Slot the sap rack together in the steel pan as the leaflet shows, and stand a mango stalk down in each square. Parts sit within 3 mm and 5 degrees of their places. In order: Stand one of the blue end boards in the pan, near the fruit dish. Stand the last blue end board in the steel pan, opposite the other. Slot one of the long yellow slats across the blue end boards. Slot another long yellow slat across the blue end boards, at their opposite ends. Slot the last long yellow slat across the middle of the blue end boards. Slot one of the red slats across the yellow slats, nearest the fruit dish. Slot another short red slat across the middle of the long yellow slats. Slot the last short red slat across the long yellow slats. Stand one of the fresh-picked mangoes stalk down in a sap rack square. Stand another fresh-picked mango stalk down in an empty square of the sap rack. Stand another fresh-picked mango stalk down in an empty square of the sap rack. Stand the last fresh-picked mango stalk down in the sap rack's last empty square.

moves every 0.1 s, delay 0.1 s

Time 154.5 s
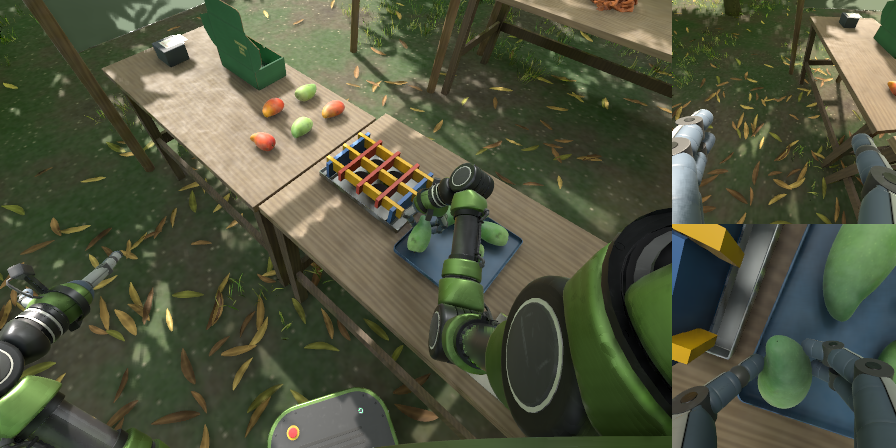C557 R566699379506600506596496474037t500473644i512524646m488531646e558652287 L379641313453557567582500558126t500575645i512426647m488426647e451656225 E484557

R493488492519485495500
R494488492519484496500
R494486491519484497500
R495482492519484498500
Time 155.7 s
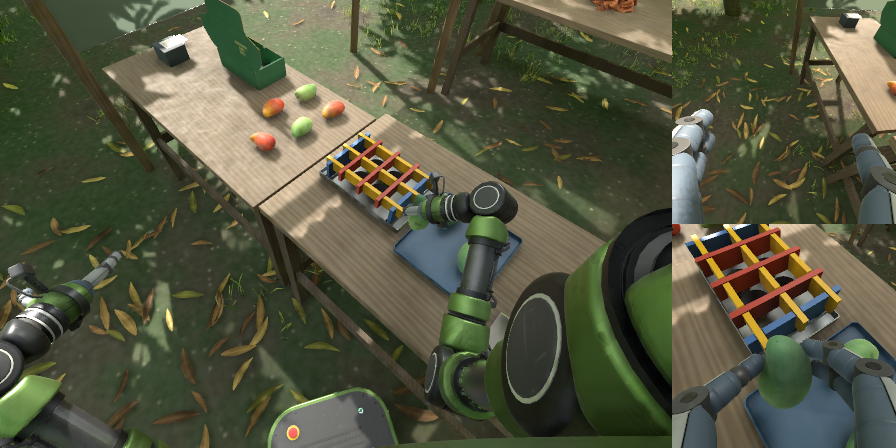C556 R559673381489573567596489527037t500473644i512524646m488531646e555656269 L379641314453557567582500558126t500575645i512426647m488426647e451656226 E484557

R478473550513479504500
R475480555512479505500
R471488557511478505500
R468496555510478505500
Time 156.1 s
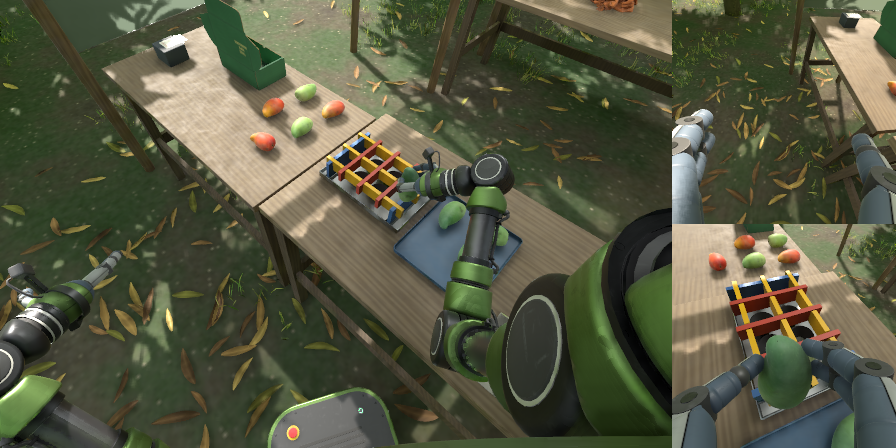C557 R551665398469562572587488547037t500473644i512524646m488531646e559653284 L379641314453557567582500558126t500575645i512426647m488426647e451656226 E484557

R468504547509479505500
R471511537508481505500
R478515524506486504500
R486516512504491503500
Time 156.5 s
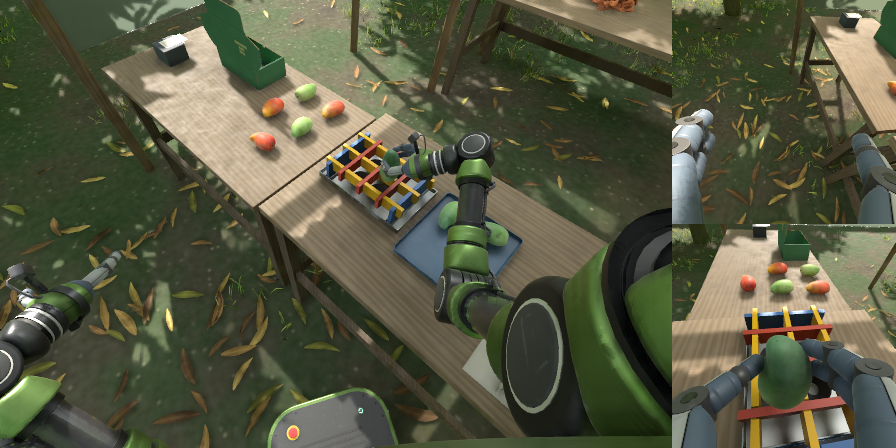C557 R542666413451553569576487564037t500473644i512524646m488531646e562645302 L379641313453557567582500558126t500575645i512426647m488426647e451656225 E484557

R493510504
R498505499
hold
Rt500524492i500479493m500478493
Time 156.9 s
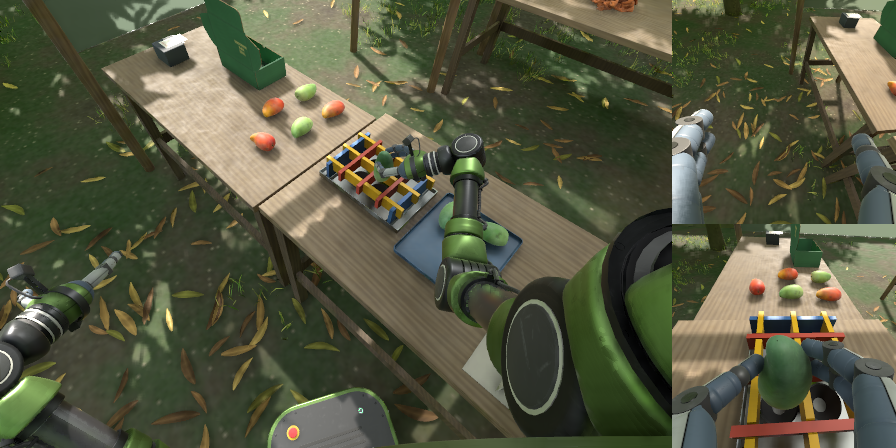C557 R538670416444549567571487569037t500473644i512524646m488531646e562643307 L379641313453557567582500558126t500575645i512426647m488426647e451656225 E484557

R500499499
hold
R500502499
R500507499501500501500
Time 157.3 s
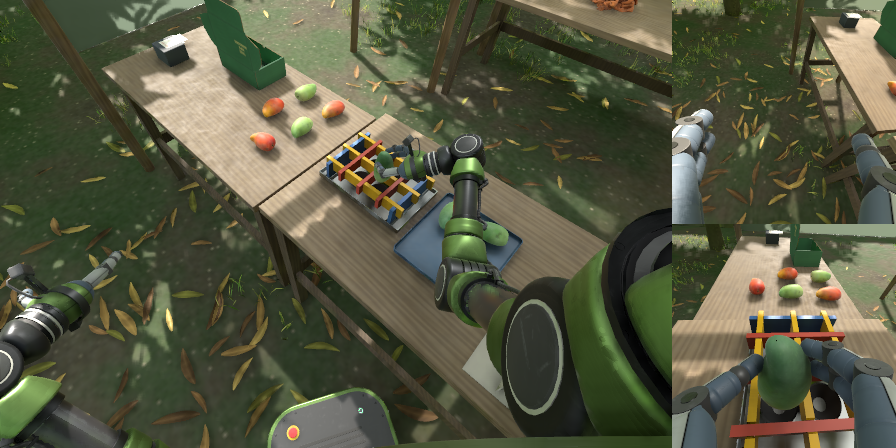C557 R538670416444549567571487569037t500473644i512524646m488530646e562643307 L379641313453557567582500558126t500575645i512426647m488426647e451656225 E484557

R501514498
R501520498501499502500
R501523498501499502500
R500523499
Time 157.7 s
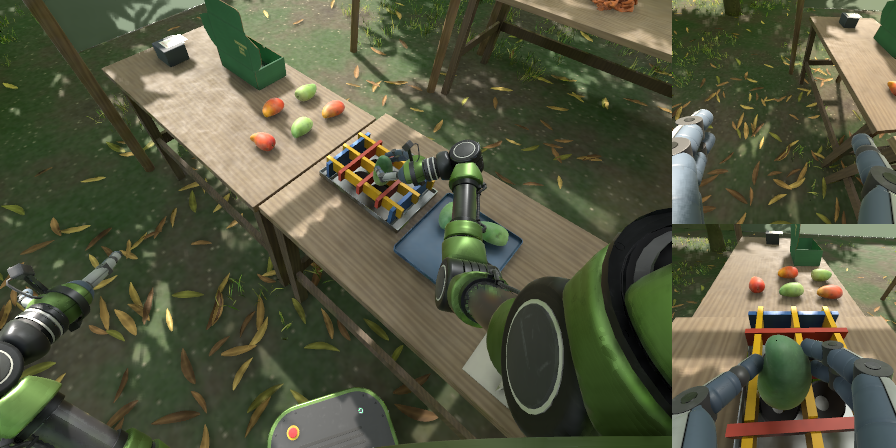C557 R538675416443548567571487569037t500473644i512523646m488530646e563643307 L379641313453557567582500558126t500575645i512426647m488426647e451656225 E484557

R500522499
R500520499
R500520498
R500518498
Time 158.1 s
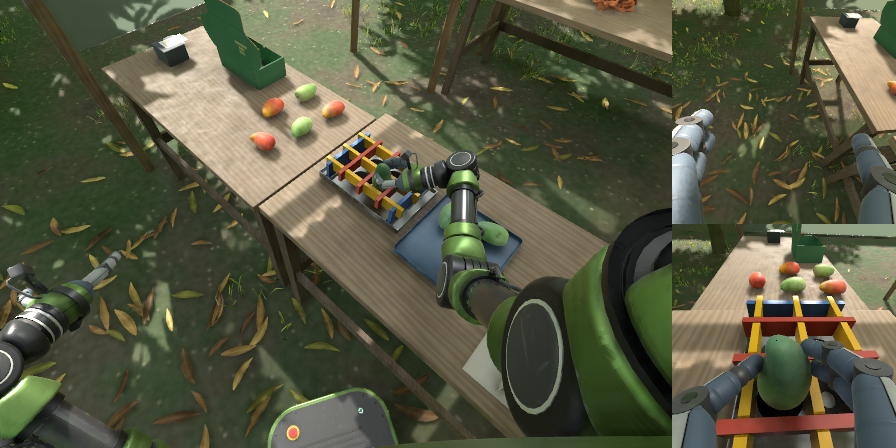C557 R538683416442547567571488570036t500473644i512523646m488530646e563642308 L379641313453557567582500558126t500575645i512426647m488426647e451656225 E484557

R500516498
R500513498
R500509499
hold
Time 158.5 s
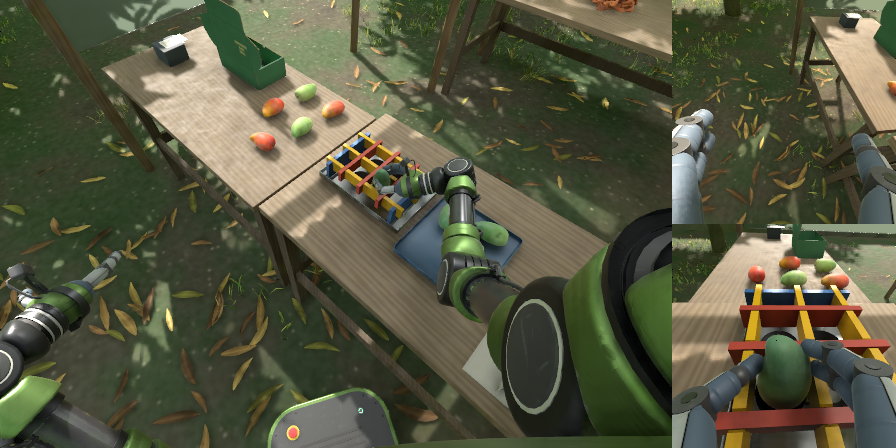C557 R538688416442547567571488570036t500473644i512523646m488530646e563641309 L379641313453557567582500558126t500575645i512426647m488426647e451656225 E484557

hold
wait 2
R499499499t500513496i500490497m500489497
R499500499t500501500i500499500m500499500
Rt500499500i500501500m500501500
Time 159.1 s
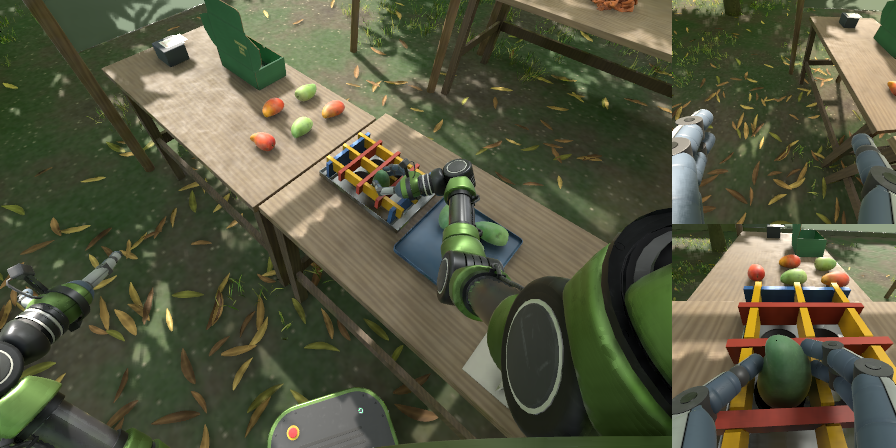C557 R538690416442547567571488570037t500473644i512524646m488530646e563641309 L379641313453557567582500558126t500575645i512426647m488426647e451656225 E484557

Rt500498500i500502500m500502500
R500499498t500497500i500503500m500503500
R500498498t500492500i500511500m500508500
Rt500491500i500513500m500509500
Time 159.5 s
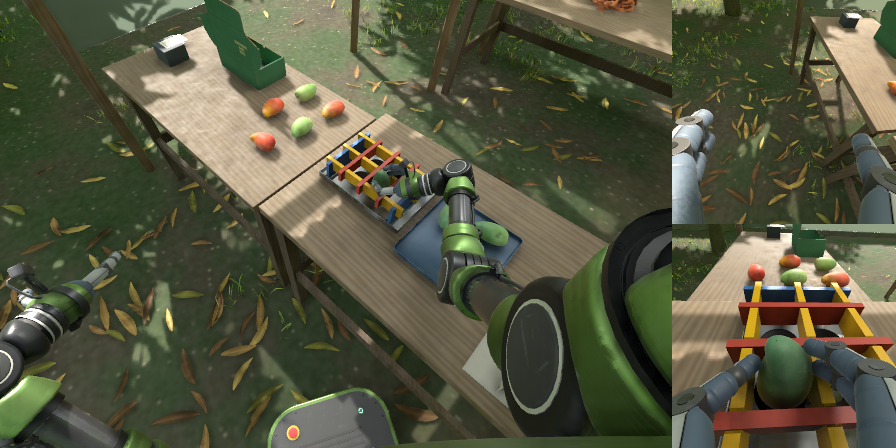C557 R538690416442547567571488570043t500469645i512527646m488533646e563641310 L379641313453557567582500558126t500575645i512426647m488426647e451656225 E484557

R500496499i500510500m500505500
R500492499m500500501
R500486499m500498500
R500480498
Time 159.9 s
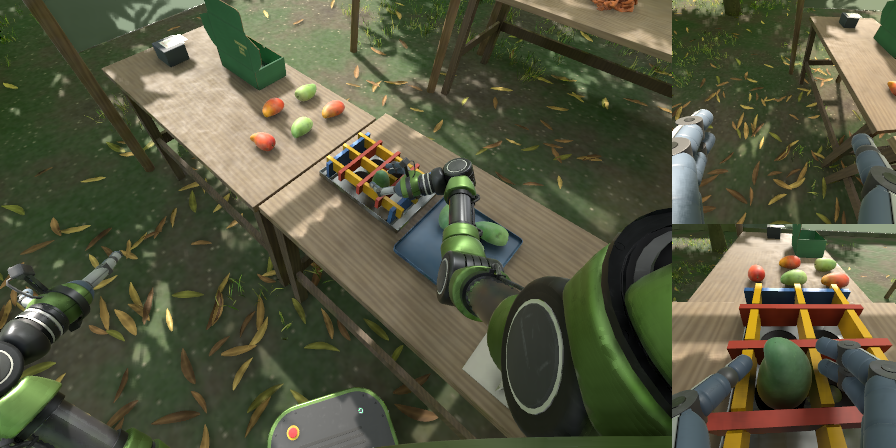C557 R538688416442547567571488570061t500461645i512538646m488539647e563641309 L379641313453557567582500558126t500575645i512426647m488426647e451656225 E484557

R500474499t500500501
R502471500500499499500
R504471503500498496500
R512475508501496491500
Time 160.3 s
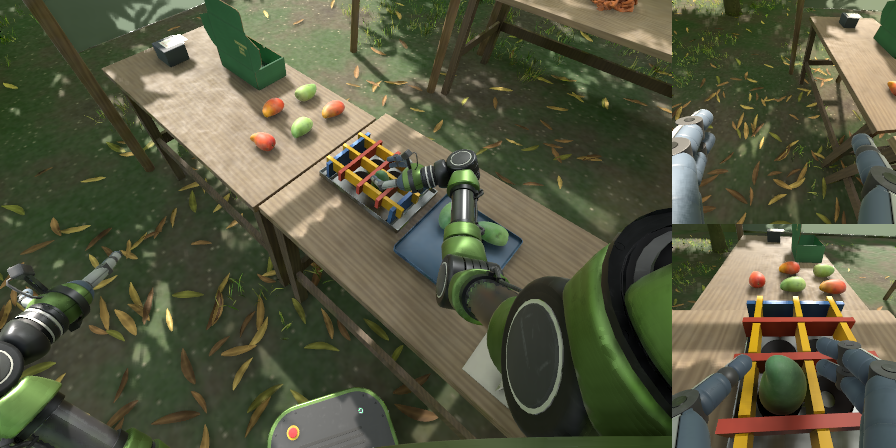C557 R539680417442547567570487570060t500461646i512538646m488538646e563642308 L379641313453557567582500558126t500575645i512426647m488426647e451656225 E484557

R519480513502494485500
R525486516502492481500
R528491517502491478500
R530496516502491478500
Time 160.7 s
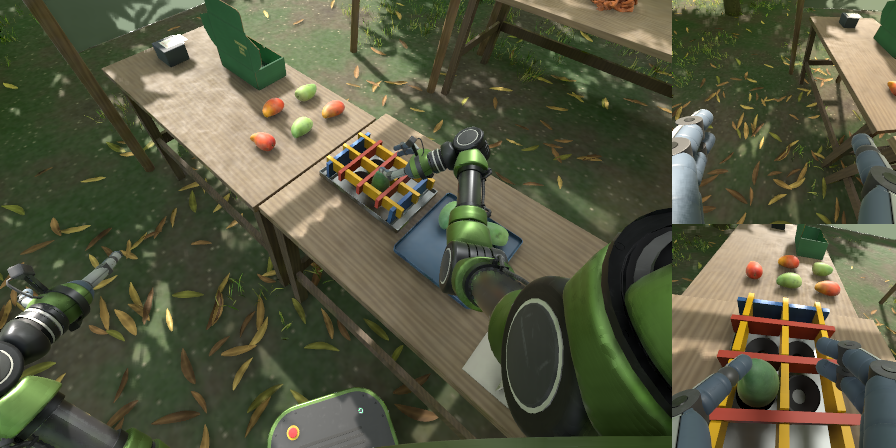C557 R544675420445554564564477573060t500461646i512538646m488538646e565638313 L379641313453557567582500558126t500575645i512426647m488426647e451656225 E484557

R531498515502491477500
R532500513502491478500
R533501512502490477500
R533502509502490478500
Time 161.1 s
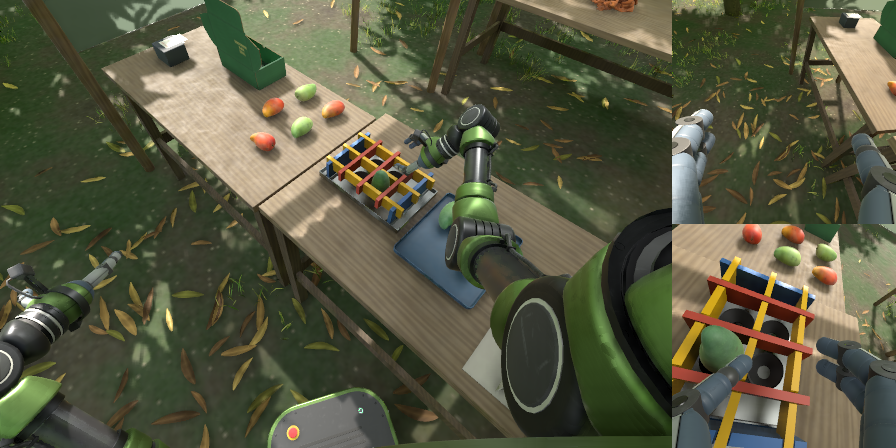C557 R556675426455567560545460579060t500461646i512538646m488538646e567631322 L379641313453557567582500558126t500575645i512426647m488426647e451656225 E484557

R533503507502490477500
R533504504502490478500
R533505501502490478500
R533505498502490478500
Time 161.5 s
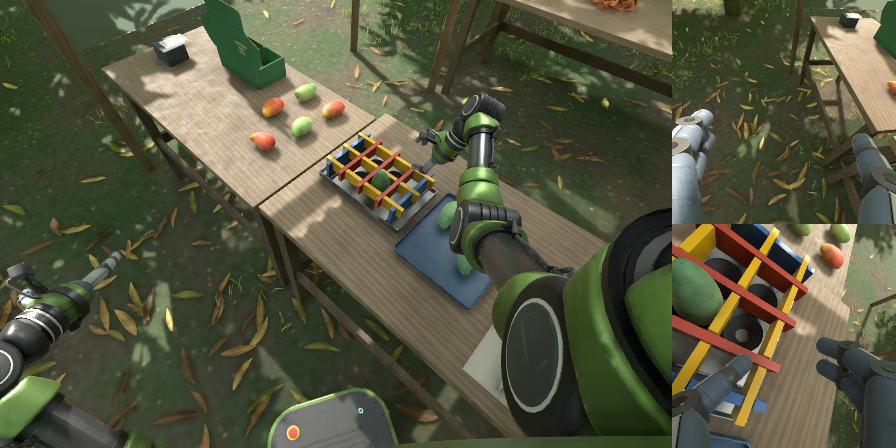C557 R566676428465575557527450582060t500461646i512538646m488538646e568625327 L379641313453557567582500558126t500575645i512426647m488426647e451656225 E484557

R533506494502490478500
R532506489502490478500
R531507484502489478500
R530507479502489478500
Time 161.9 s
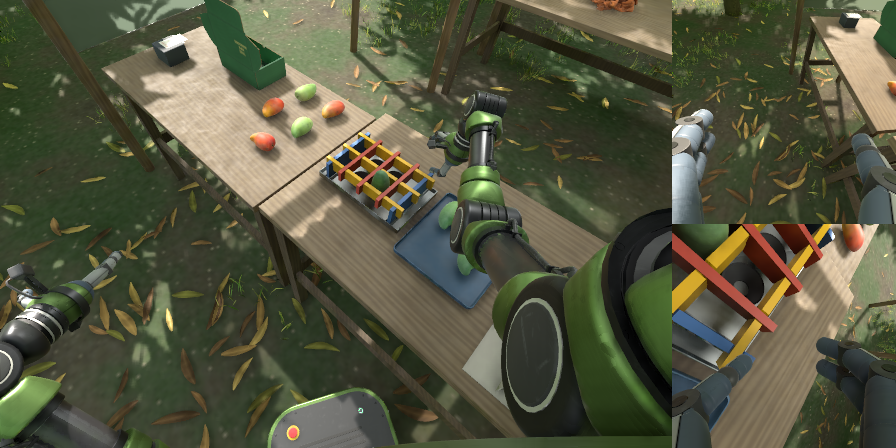C557 R577678427478580555503444583060t500461646i512538646m488538646e569625327 L379641313453557567582500558126t500575645i512426647m488426647e451656225 E484557

R528506475501489478500
R526506469501489478500
R524506463500489478500
R522506457500489478500
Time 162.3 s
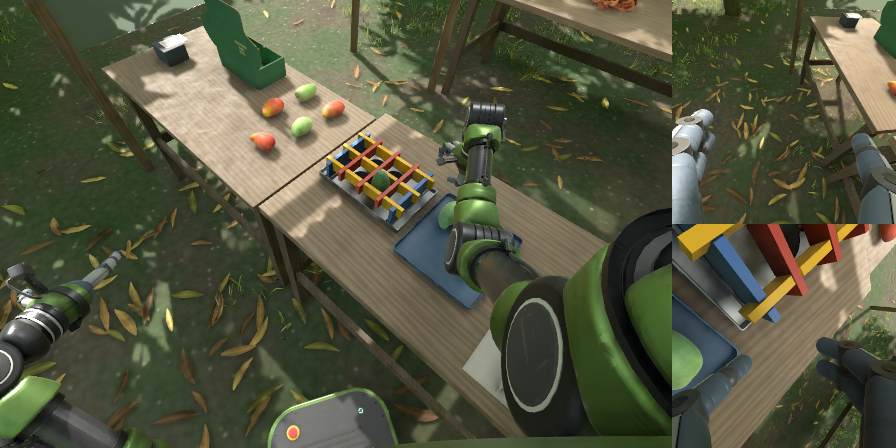C557 R588681418493584554475446580060t500461646i512538646m488538646e567632320 L379641313453557567582500558126t500575645i512426647m488426647e451656225 E484557

R519505453500490478500
R516505449500490478500
R513504445499490478500
R509504441499490478500
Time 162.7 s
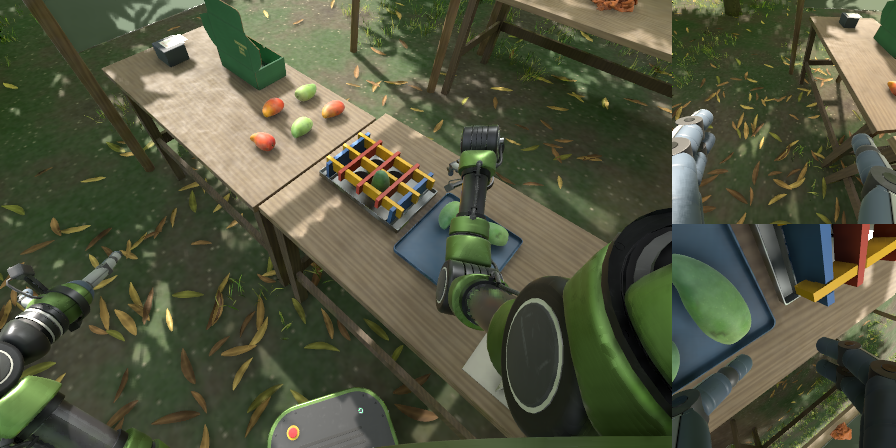C557 R594683405505584554456454577060t500461646i512538646m488538646e563643306 L379641313453557567582500558126t500575645i512426647m488426647e451656225 E484557

R506504439499490478500
R504504437499490477500
R502503436498490477500
R500504436498491477500
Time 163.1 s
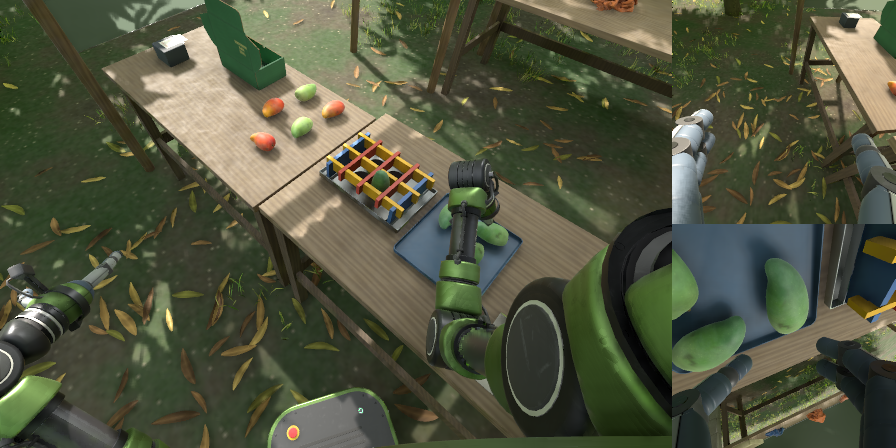C557 R597685385520582554437468571060t500461646i512538646m488538646e557653285 L379641313453557567582500558126t500575645i512426647m488426647e451656225 E484557

R497504437498491478500
R496506440499492479500
R495507446499492481500
R496508459500494485500
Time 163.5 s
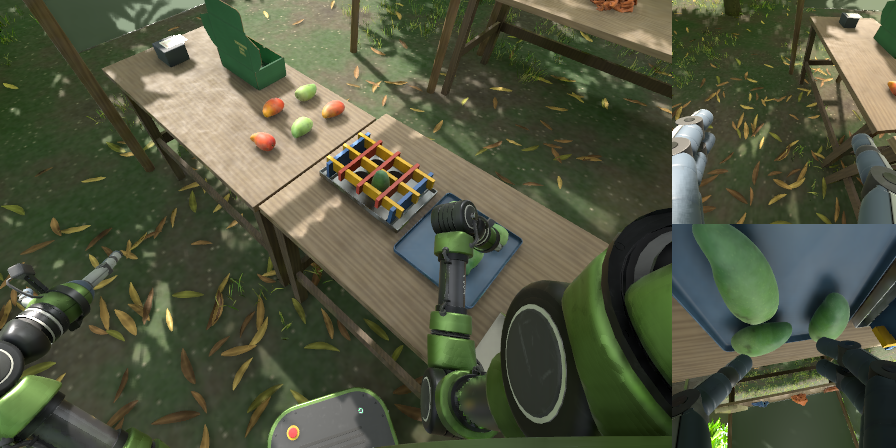C556 R597686365534576555424488564060t500461646i512538646m488538646e552657261 L379641314453557567582500558126t500575645i512426647m488426647e451656226 E484557

R497508473500496490500
R498506487500498495500
hold
hold
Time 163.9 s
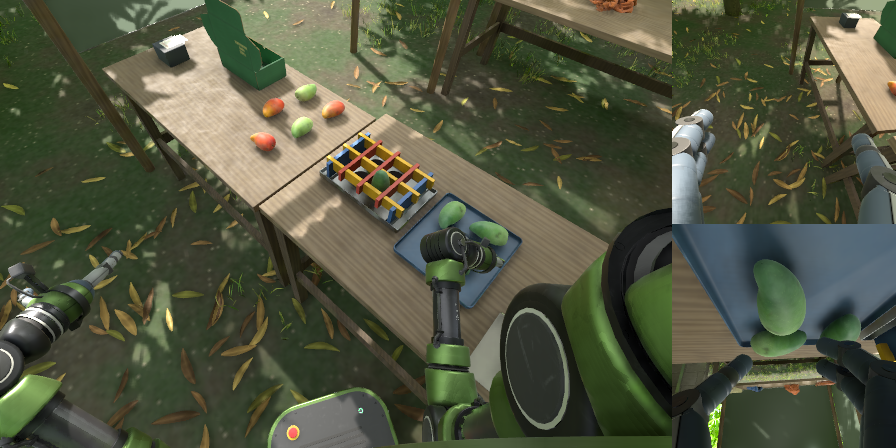C556 R596689354542571557419500559060t500461646i512538646m488538646e550656247 L379641314453557567582500558126t500575645i512426647m488426647e451656226 E484557

hold
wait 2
R500500497500498500500t500496499i500503500m500504500
R500500496500496500500t500496499
R499500493500492499500t500497500
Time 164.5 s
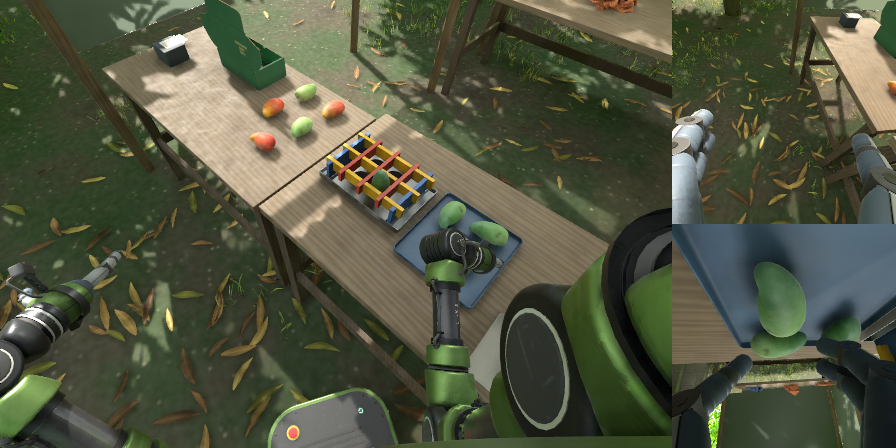C556 R596689354542571557419500559060t500461646i512539646m488538646e550656247 L379641314453557567582500558126t500575645i512426647m488426647e451656226 E484557

R498500491501488499500
R497504490500487500500
R498508492501489500500
R499515494500493500500
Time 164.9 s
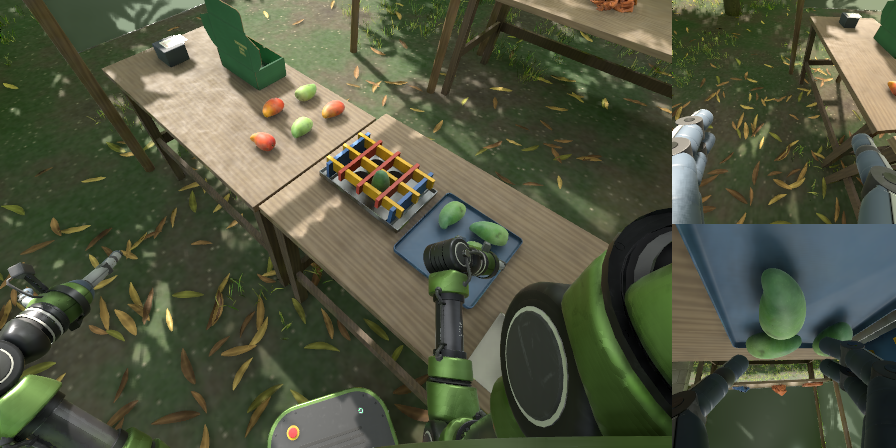C556 R595689352536570561414500551067t500457645i512541646m488542646e549655240 L379641314453557567582500558126t500575645i512426647m488426647e451656226 E484557

R500521497
R500525499
R500526499
R500526499
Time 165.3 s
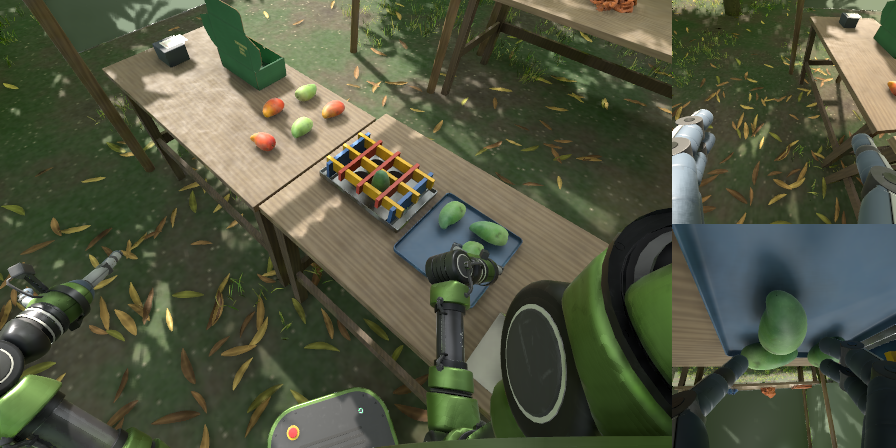C556 R595695351531571564410500544067t500457646i512541646m488542646e548654238 L379641314453557567582500558126t500575645i512426647m488426647e451656226 E484557

R500525499
R500522499
R500518499
R500512499
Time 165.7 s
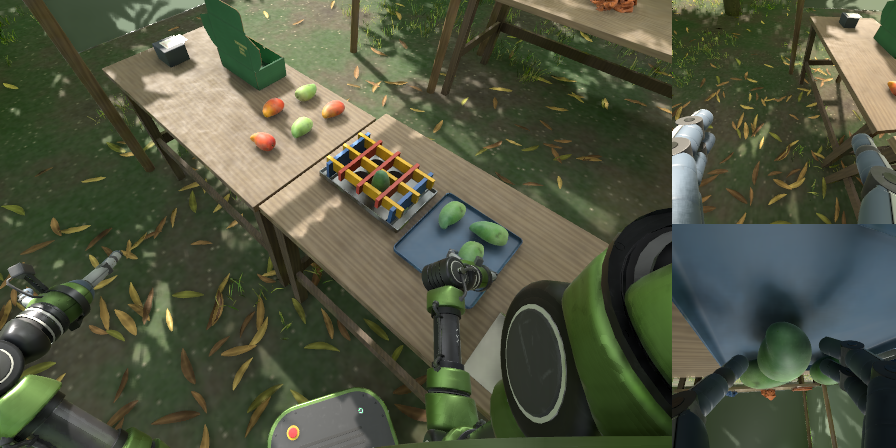C556 R594704351531571564410500544067t500457646i512541646m488542646e548654238 L379641314453557567582500558126t500575645i512426647m488426647e451656226 E484557

hold
hold
hold
hold
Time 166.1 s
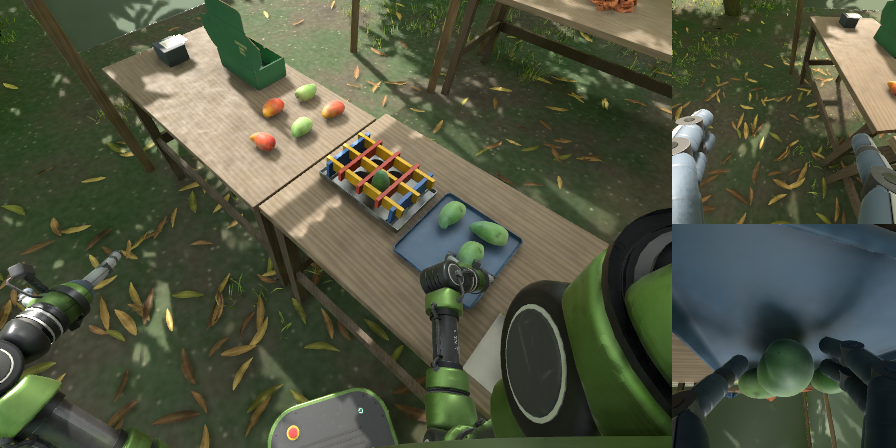C556 R594707350531571564410500544067t500457646i512541646m488542646e548654239 L379641314453557567582500558126t500575645i512426647m488426647e451656226 E484557

Rt500505500i500495500m500495500
hold
Rt500505500i500495500m500495500
Rt500505500i500495500m500495500
Rt500505500i500495500m500495500
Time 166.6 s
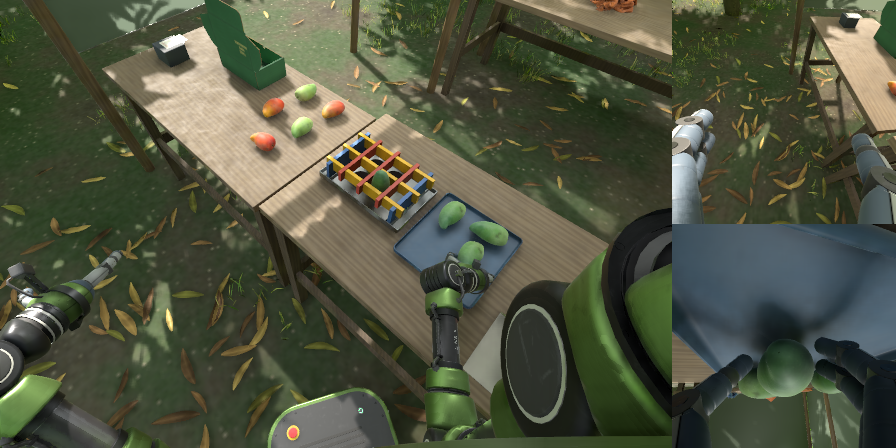C556 R594707350531571564410500544057t500462646i512536646m488537646e548654239 L379641314453557567582500558126t500575645i512426647m488426647e451656226 E484557

Rt500505500i500495500m500495500
Rt500505500i500495500m500495500
Rt500505500i500495500m500501500
Rt500505500i500495500
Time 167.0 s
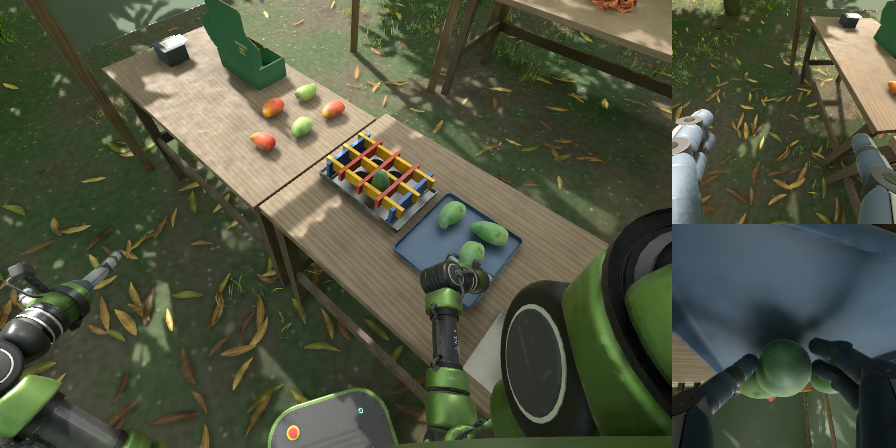C556 R594707350531571564410500544047t500468646i512531647m488533646e548654239 L379641314453557567582500558126t500575645i512426647m488426647e451656226 E484557

Rt500500499i500495500
Rt500499500i500495500
Rt500501500i500499500
Rt500512497i500493498m500492499
